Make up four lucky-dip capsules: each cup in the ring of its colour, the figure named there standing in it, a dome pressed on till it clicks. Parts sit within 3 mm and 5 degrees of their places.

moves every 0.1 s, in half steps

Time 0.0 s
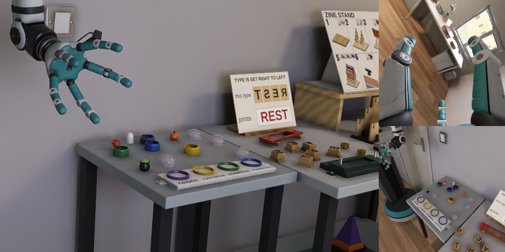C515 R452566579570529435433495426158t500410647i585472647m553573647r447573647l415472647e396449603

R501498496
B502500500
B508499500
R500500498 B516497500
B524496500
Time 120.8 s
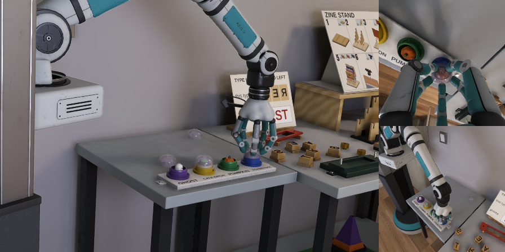C515 R553627684500600500597500525037t500473646i526491646m515521646r485521646l474491646e483503643

R496506499
hold
R498502498t500511495i484505493m491487493r510486493l515506493
R498502498t500504499i494502498m497495498r503495498l505502498
Rt500499500i501500500m500501500r500500499l500499500
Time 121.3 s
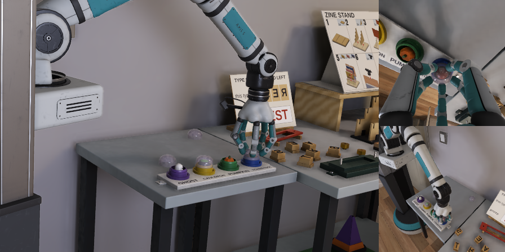C515 R553628684500600500597500525040t500472647i527491647m516522647r484522647l473491646e483504643

Rr500500499l499500500
Rt500499500m500500499r500500499
Ri500500499m500500499r499500500l499500500
Rt500497500i502499500m502502500r498502500l498499500
Rt500494500i506498500m504505500r496505500l494498500
Rt500493500i507498501m505506501r495506501l494498500
Rt500497500i504499500m503504500r497504500l496499500
Ri501500500l499500500
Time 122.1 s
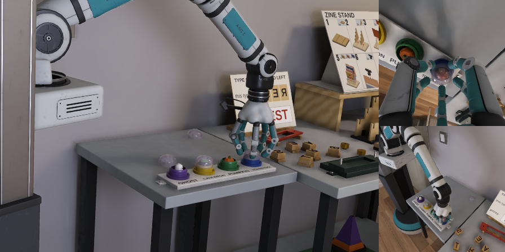C515 R553629684500600500597500525055t500464647i534489647m521528646r479528647l466489646e484504643

R498494500
R498482500
R497470504
R485462523
R468460546500498500500
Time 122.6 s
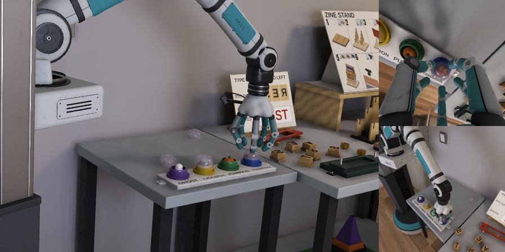C515 R553625685500600500597500525055t500465647i533489646m521529646r479529646l466489646e482501643

R455468570500496500500
R448482583500496500500
R447492587500496500500
R447494587500496500500
R447496587502496500500
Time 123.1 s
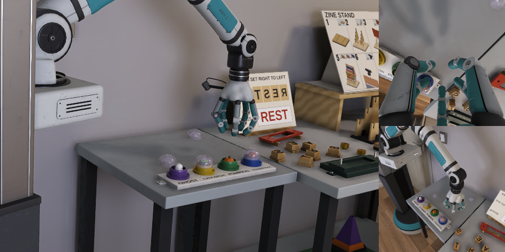C515 R541619706500600499596500528055t500465647i533489646m521529646r479529646l466489646e474500652

R448498585502496500500
R448498585500494500500
R447498587500494500500
R447500587502496500500
R449502585502496500500
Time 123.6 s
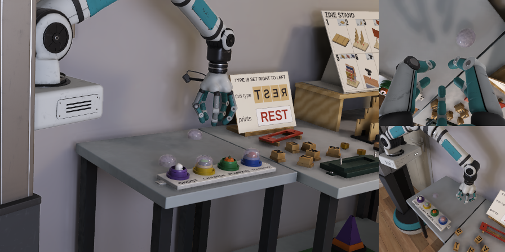C515 R525619732500600499595500532055t500465647i533489646m521529646r479529646l466489646e468507664

R450504582
R454508574502496500500
R464508556
R476508536
R488502518
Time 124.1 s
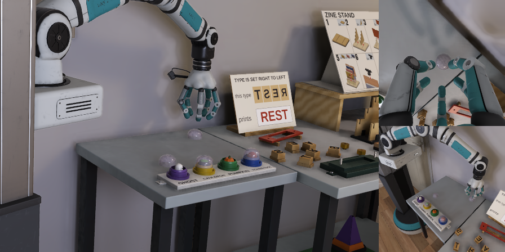C515 R515621749500600500594500535055t500465647i533489646m521529646r479529646l466489646e463516672

R497500504
R502496498500500500500
R501498496
hold
hold
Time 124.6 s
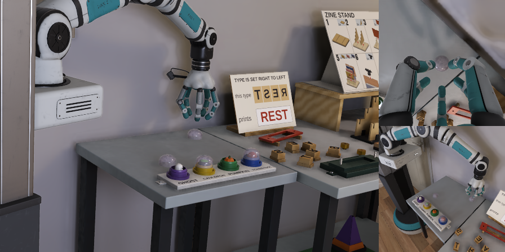C515 R514622751500600500594500535055t500465647i533489646m521529646r479529646l466489646e463517673

hold
hold
hold
R501498494
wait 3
R501512496
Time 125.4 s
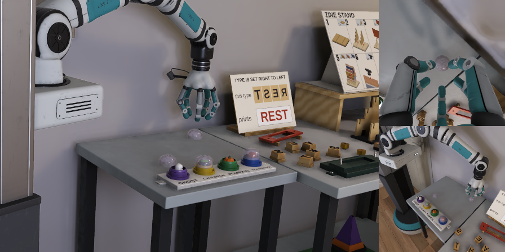C515 R514622750500600500594500535055t500465647i533489646m521529646r479529646l466489646e463517673

R501528496
R501548496
R501558496t500502500i499501500r500499500l501501500
R501550496t500505500i496502500m498497500r502497500l504502500
R501530496
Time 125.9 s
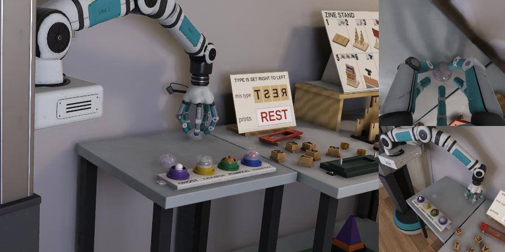C515 R515635750500600499594500535051t500468647i532490646m520528646r480527646l468490646e464525674

R499512496t500505500i496501500m498497500r502497500l504501500
Rt500505500i496501500m498497500r503497500l505501500
Rt500505500i496501500m498497500r502497500
R500498498t500505500i496501500m498497500r502497500l504501500
Rt500499500i500499500m500501500r502497500l505502500
